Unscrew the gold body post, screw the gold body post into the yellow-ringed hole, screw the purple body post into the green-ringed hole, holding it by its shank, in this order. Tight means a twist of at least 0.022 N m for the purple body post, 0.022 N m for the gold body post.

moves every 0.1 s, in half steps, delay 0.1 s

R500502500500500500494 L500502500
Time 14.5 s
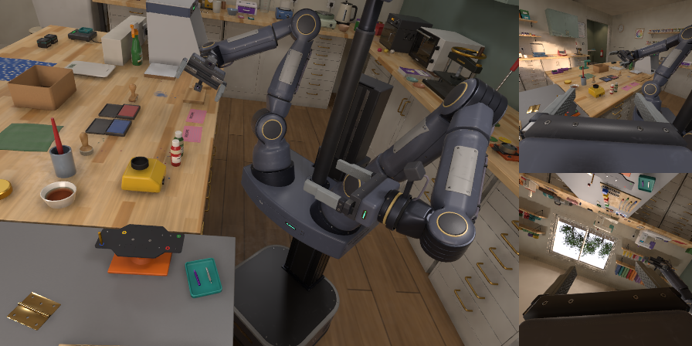C535 R470592470496507400590543499110e543556535 L544591385426507567567503574110e618557411

R499504496504500501500
R496508489512502502486
R492514478527504507500
R486522467543504512485
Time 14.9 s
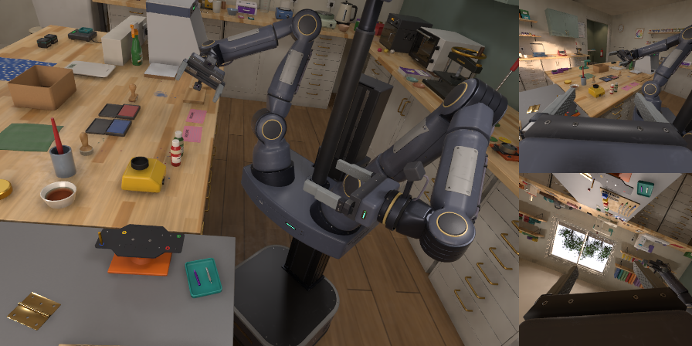C535 R469593469495513401590544501097e544556535 L544591385426507567567503574110e618557411

R478528453556504514500
R472534444565506514491
R469540435570504517500
R468544431570500515500
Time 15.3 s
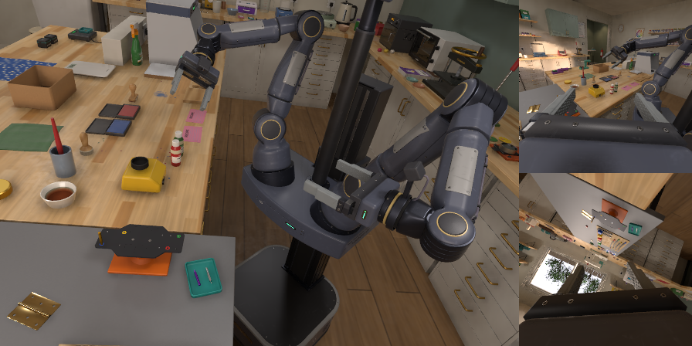C535 R465598459490548413586549517079e544555533 L544591385426507566567503574110e618557411

R468542431563498514490e405484487
R469538435551496511500e380494500
R474536440543494510491
R472536442539494507500
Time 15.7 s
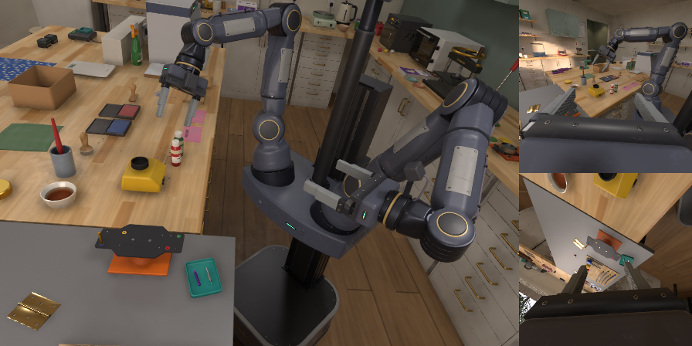C535 R457607443484583447580543543062e525552530 L544591385426507566567503574110e618557411

R470532444531492508500e318544485
R467534437529490507490e327556454
R467540427531488510500
R460550417530486512491
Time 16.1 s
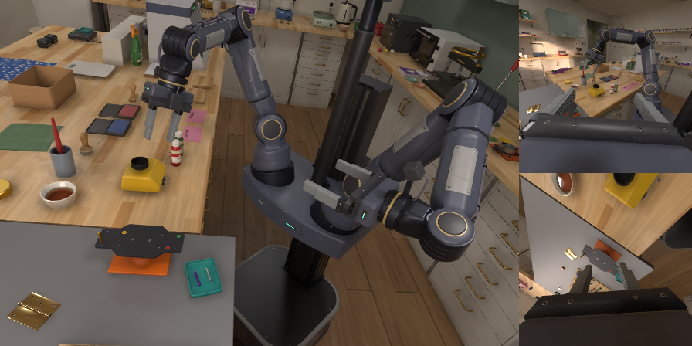C535 R451614429483593467574534558050e488561526 L544591385426507566567503574110e618557411

R459552413530486514500
R461552416528484515491
R463552416529484518500
R460550419531484518492e486558365
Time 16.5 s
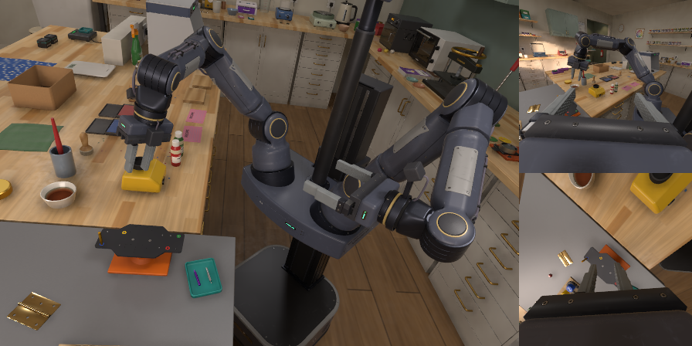C535 R442625410477596486564526572032e469573499 L544591384426507566567503574110e618557411

R460550417537484519500e505568352
R461552422541484522500e528576345
R470552433539488519500
R473552446536490517500
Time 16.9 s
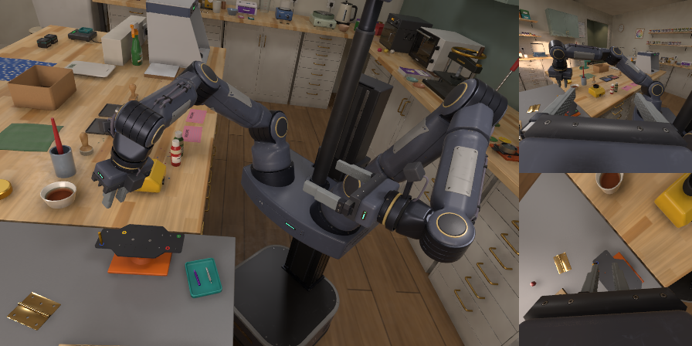C535 R434636392464593510553511584024e470587467 L544591384426507566567503574110e618557411

R480546464526494513500
R486538479517496509500
R489526492
R494518497
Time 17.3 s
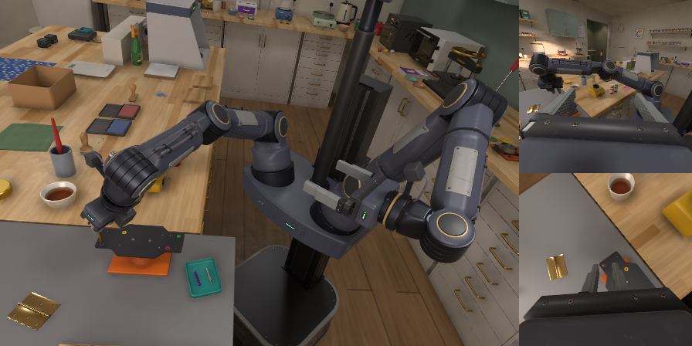C535 R430646385457587525549500587024e481604445 L544591384426507566567503574110e618557411

R498510500
R500504500500500500500
R500500502
hold
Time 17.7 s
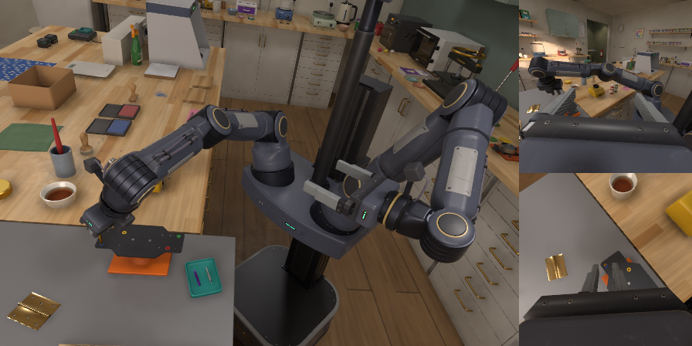C535 R430647384456587525549500587024e481606443 L544591384426507566567503574110e618557411

hold
hold
hold
R501500504
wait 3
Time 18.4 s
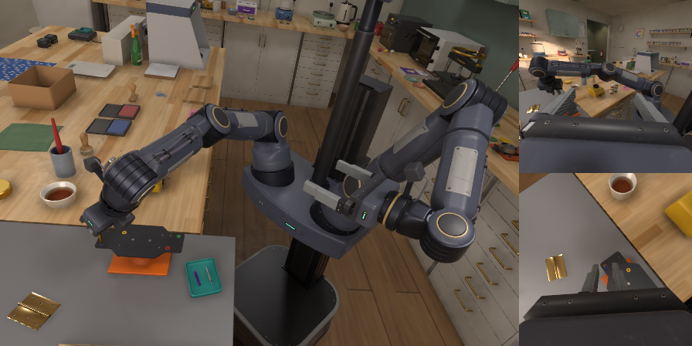C535 R430647385456587524549500587024e481606444 L544591384426507566567503574110e618557411

R499508504500500500496
R497516506500500500494
R493524505
R491530506
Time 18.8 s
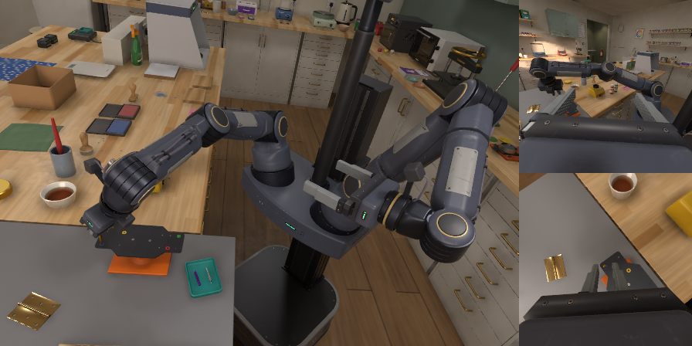C535 R429649385456587525549500587024e480606444 L544591384426507566567503574110e618557411

R493532505
R495528503
R498524502
R500516502
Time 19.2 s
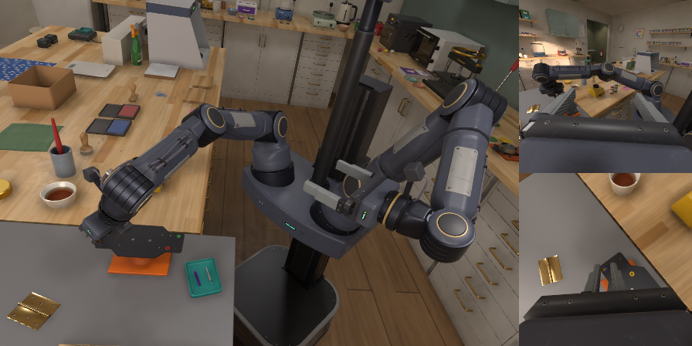C535 R428655386456587525549500587018e478607446 L544591384426507566567503574110e618557411

R502508502
R502502502
hold
R502500502500500500482
